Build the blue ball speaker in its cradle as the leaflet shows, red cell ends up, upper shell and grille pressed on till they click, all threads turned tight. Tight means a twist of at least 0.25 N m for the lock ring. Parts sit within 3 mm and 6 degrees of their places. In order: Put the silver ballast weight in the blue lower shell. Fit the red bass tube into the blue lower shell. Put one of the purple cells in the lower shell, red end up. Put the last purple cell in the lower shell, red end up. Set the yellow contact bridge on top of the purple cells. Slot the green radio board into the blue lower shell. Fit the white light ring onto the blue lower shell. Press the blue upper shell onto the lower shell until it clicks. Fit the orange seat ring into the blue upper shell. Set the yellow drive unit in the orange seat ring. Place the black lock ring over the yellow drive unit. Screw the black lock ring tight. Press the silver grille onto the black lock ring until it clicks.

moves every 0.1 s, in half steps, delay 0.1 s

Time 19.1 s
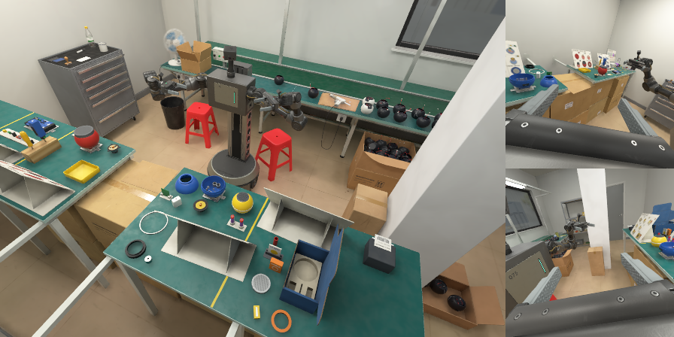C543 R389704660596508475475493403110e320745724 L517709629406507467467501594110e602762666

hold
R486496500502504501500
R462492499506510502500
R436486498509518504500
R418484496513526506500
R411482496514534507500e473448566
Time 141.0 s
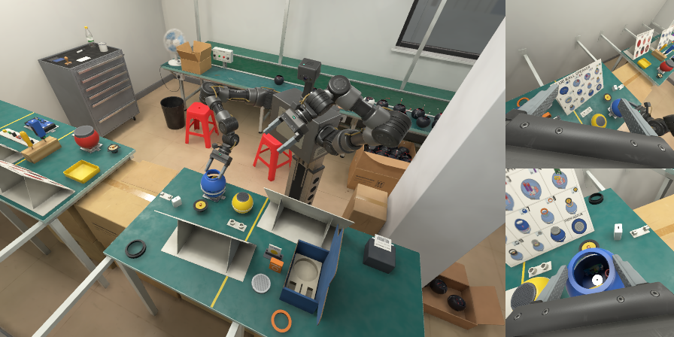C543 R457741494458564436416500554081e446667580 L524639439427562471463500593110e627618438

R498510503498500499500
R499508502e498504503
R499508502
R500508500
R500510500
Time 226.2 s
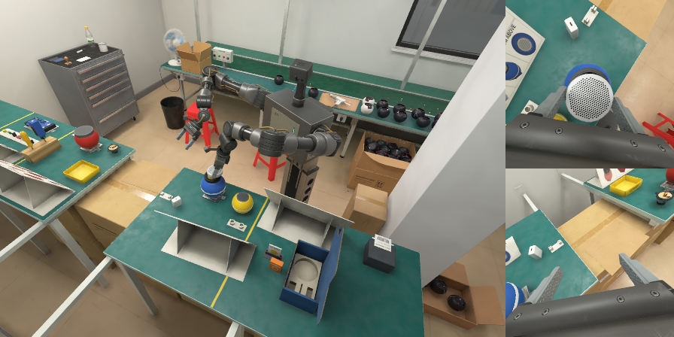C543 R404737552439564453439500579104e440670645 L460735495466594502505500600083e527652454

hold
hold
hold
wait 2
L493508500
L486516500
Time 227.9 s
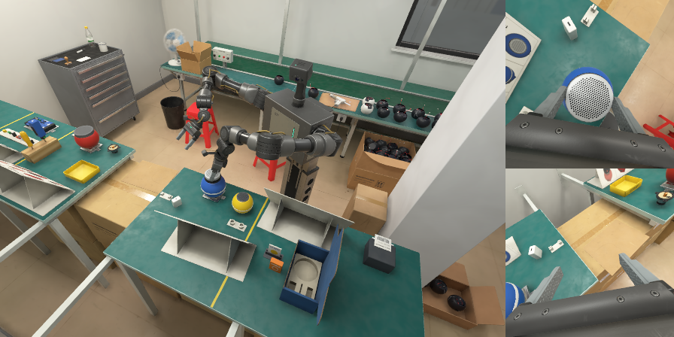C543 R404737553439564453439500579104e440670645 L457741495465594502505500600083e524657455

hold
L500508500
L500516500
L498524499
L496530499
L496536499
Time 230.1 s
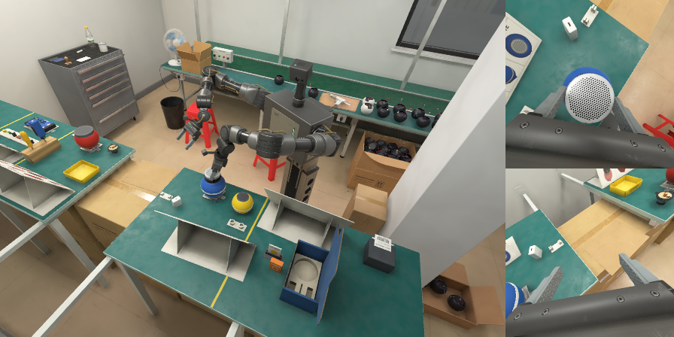C543 R404737553439564453439500579104e440670645 L457740495465594502505500600083e525655455

L500492500
hold
hold
hold
L500502500501500506500
L502504501504500512500
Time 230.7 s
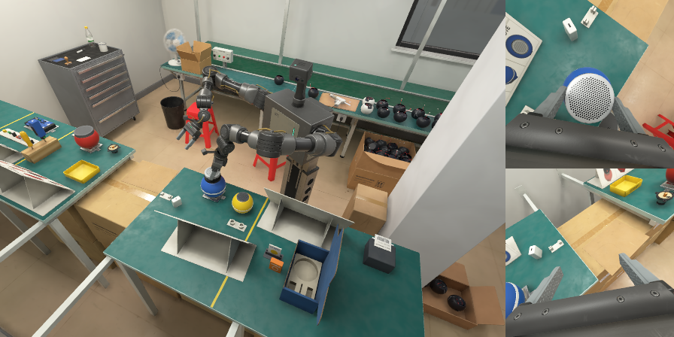C543 R404737553439564453439500579104e440670645 L457739495464593502505500600083e525655455

L503504499504500515500
L503504499504500512500
L502506501
L502508501501500503500
L500510500
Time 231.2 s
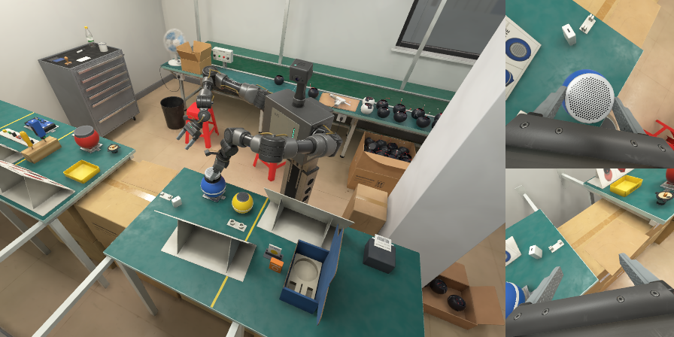C543 R404737552439564453439500579104e440670645 L457740495457590504505498600083e527657451

L500512500
L500510500
L501508498
hold
hold
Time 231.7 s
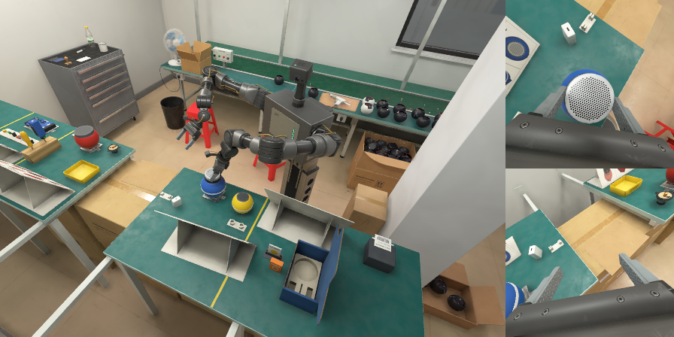C543 R404737553439564453439500579104e440670645 L457742495457590504505498600083e526658451

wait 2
L500506500
L500506500500500500510
L503506499500500500508
hold
R498500499
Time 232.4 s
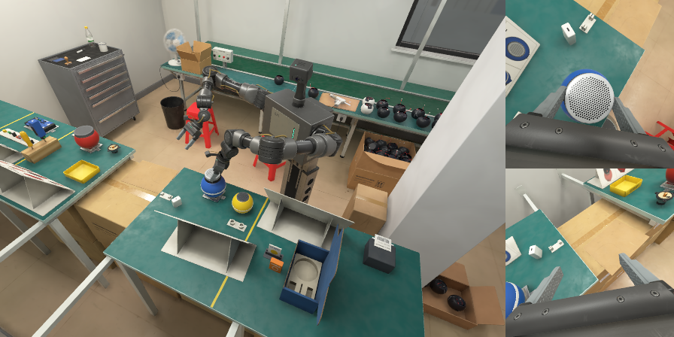C543 R404737553439564453439500579104e440670645 L457742496456590504505499600091e526658451

L499504497
L499492497
L499480497
L494470498
L491472499
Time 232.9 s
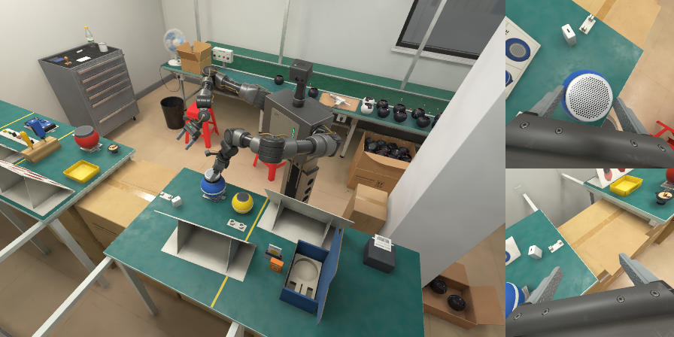C543 R404737552439564453439500579104e440670645 L457739495457590504505498600091e527656451

L492484502
hold
R500500500
L500500500500500500460
L501498498500500500460
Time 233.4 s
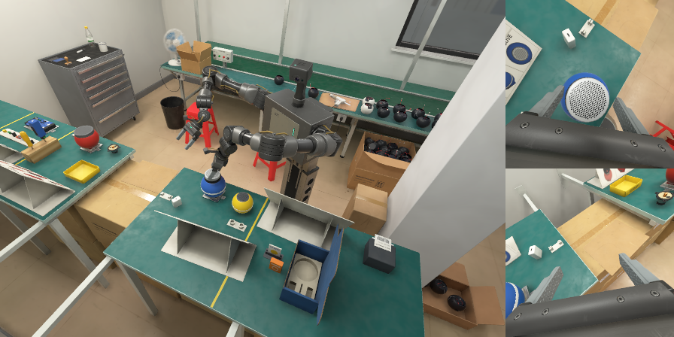C543 R404737553439564453439500579104e440670645 L455737496457590504505498600091e527655452

L503498499500500500460
L501498498500500500460
L500500500500500500460
L500500500500500500460
L500500500500500500460
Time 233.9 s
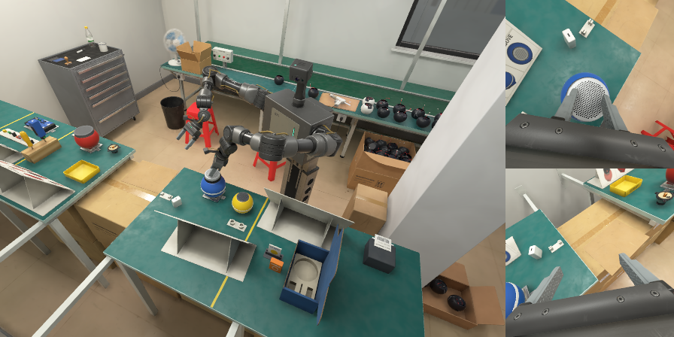C543 R404737553439564453439500579104e440670645 L455737495457590504505498600029e527655452

L500500500500500500471
hold
hold
hold
L500504500
L500510500
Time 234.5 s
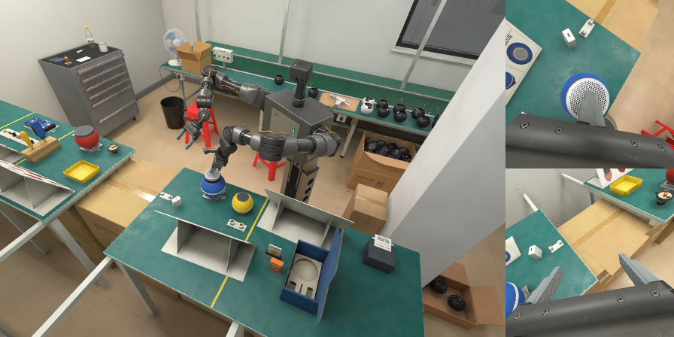C543 R404737553439564453439500579104e440670645 L455737496457590504505498600000e527655452

L500516500
L500518500
L498520499
L497526501
L496530499
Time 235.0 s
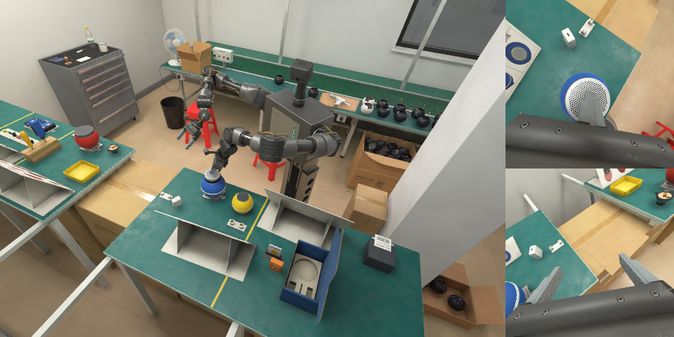C543 R405736553439564453439500579104e440670645 L455739496456590504505498600000e526657452

L496534499
hold
hold
L496526499
L497520501
L500510500
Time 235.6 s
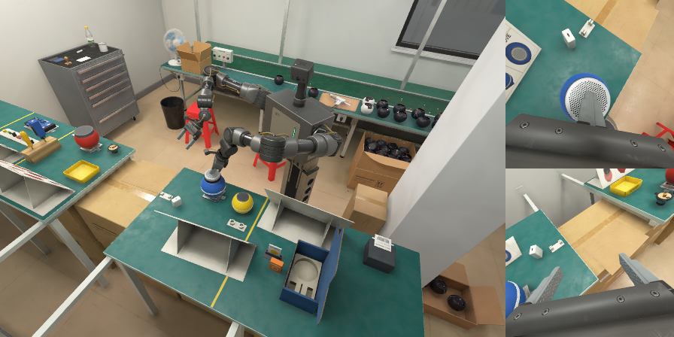C543 R405736553439564453439500579104e440670645 L455739496456589504505498600000e526657452

L500500500
L502492501
L503488499500500500540
L503488499500500500540
R503498499 L503494499500500500540
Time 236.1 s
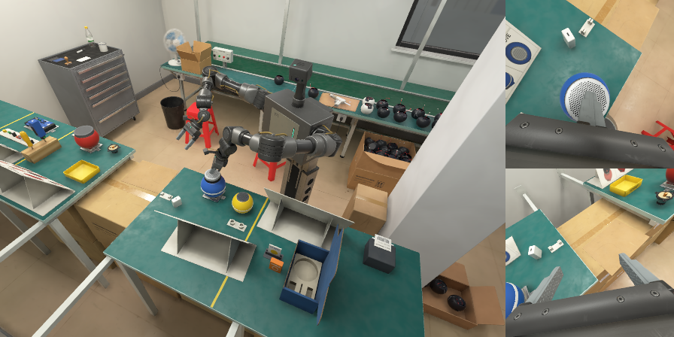C543 R404737553439564453439500579104e440670645 L455738496457590504505498600006e527656452

L501498498500500500540
L500500500500500500540
L500500500500500500540
L500500500500500500535
hold
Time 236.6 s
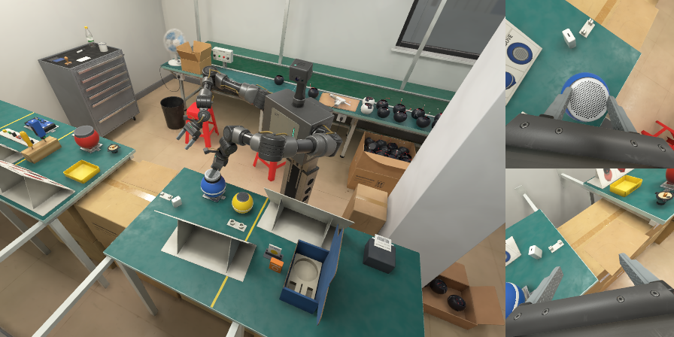C543 R404737553439564453439500579104e440670645 L455737496457590504505498600078e527655452

hold
hold
hold
L503508499
L506516502
L507522500
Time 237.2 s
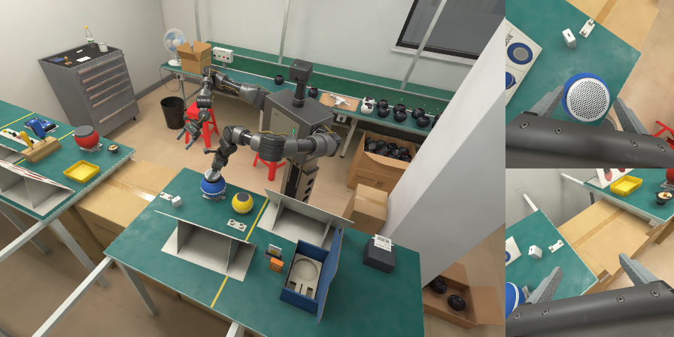C543 R404737553439564453439500579104e440670645 L456738495457590504505498600091e527656451

L507520500
L504514501
hold
hold
L500500500500500500460
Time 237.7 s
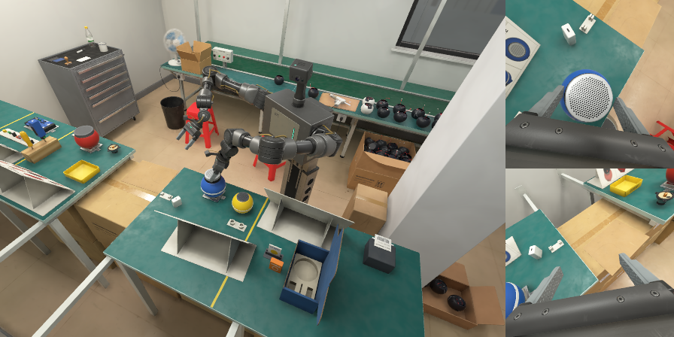C543 R404737553439564453439500579104e440670645 L457741496457590504505498600091e526658451

L501500498500500500460
L501500498500500500460
hold
L500500500500500500490
L502500501500500500490
L502498501500500500490
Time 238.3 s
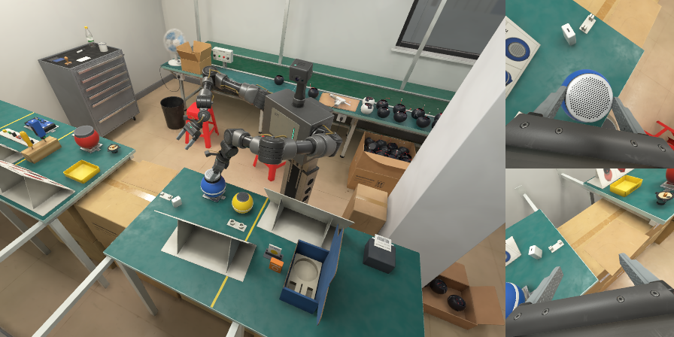C543 R404737553439564453439500579104e440670645 L457741496457590504505498600083e526658451

L500496500
L500492500
L500488500
L502486501
L502488501
hold
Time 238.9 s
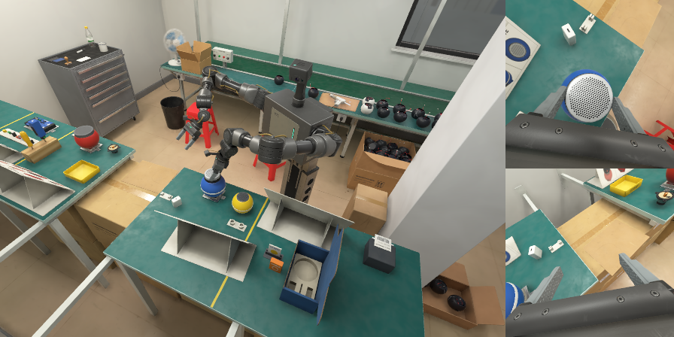C543 R404737553439564453439500579104e440670645 L457740496457590504505498600083e526657451

hold
hold
hold
L502498501
L503502499
L502508501500500500510
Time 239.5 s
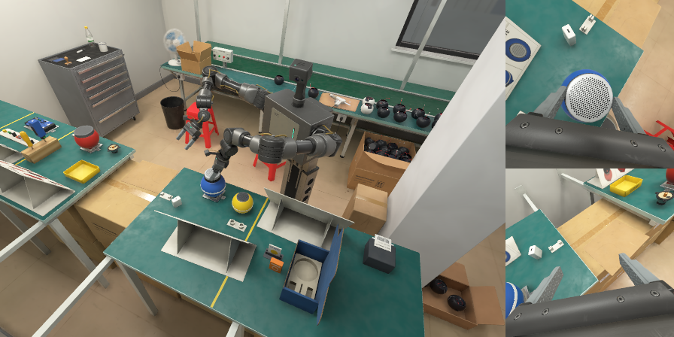C543 R404737553439564453439500579104e440670645 L457741495457590504505498600083e526658451

L502506501502500501508
L502502501
L503502499500500500500
L501500498
L500488500
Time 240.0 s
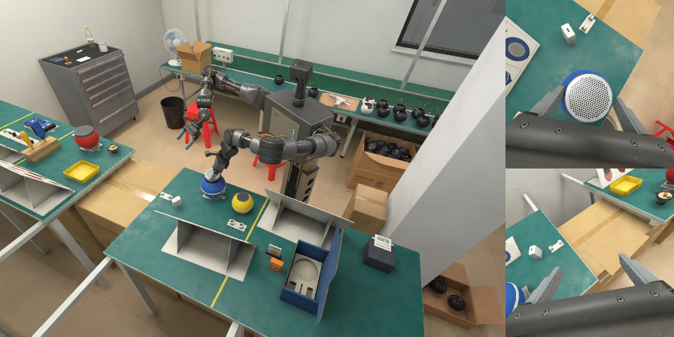C543 R404737553439564453439500579104e440670645 L457741496457590504505498600091e526658451

L502472501e507474504
L504450501
L508432498500500500508
L517416497
L526406498500500500513
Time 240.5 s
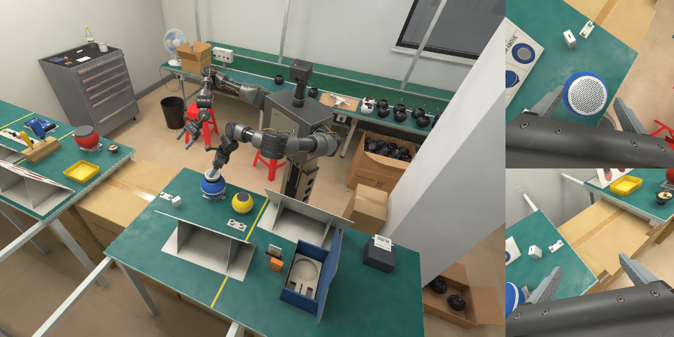C543 R404737553439564453439500579104e440670645 L458729495457590504505498600099e530649451

L531402497
L531404497500500500505
L528414497
L526424498
L518446498
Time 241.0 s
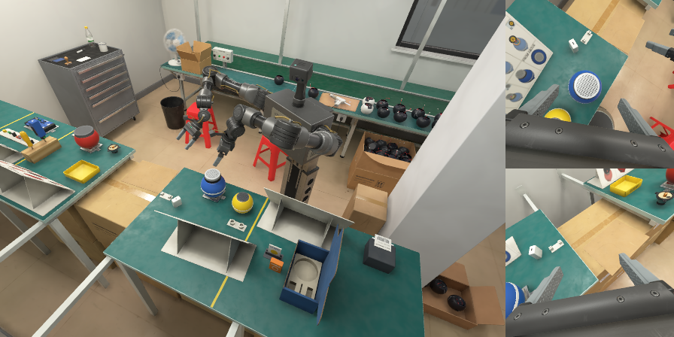C543 R404737553439564453439500579104e440670645 L465707495456590504505498600109e539636450

L511466498e518472505
L504486501e508484506
L500494500
hold
hold
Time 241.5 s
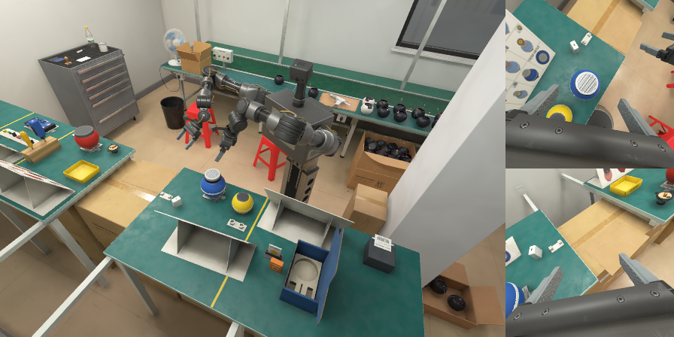C543 R404737553439564453439500579104e440670645 L466702495457590504505498600109e541632451

hold
hold
hold
hold
hold
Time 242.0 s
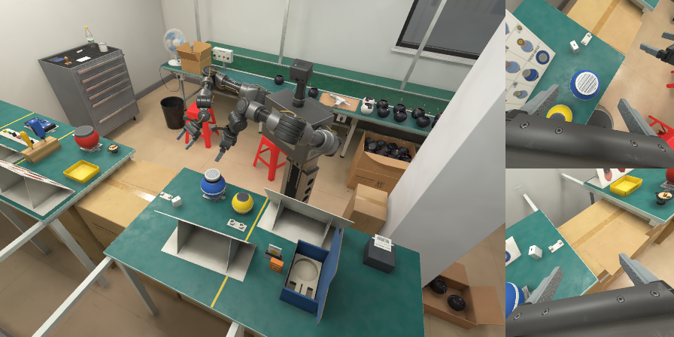C543 R404737553439564453439500579104e440670645 L466702495457590504505498600109e541632451

hold
hold
hold
hold
hold
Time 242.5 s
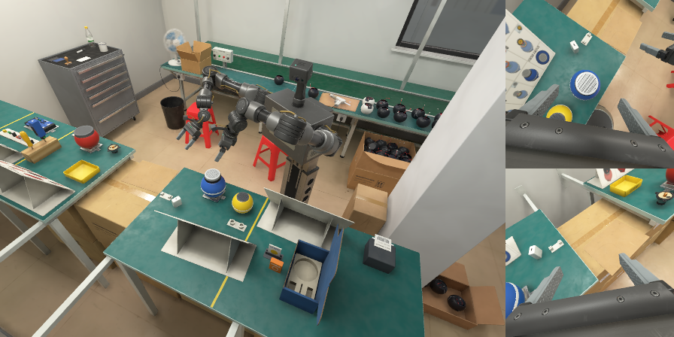C543 R404737553439564453439500579104e440670645 L466702495457590504505498600109e541632451

done
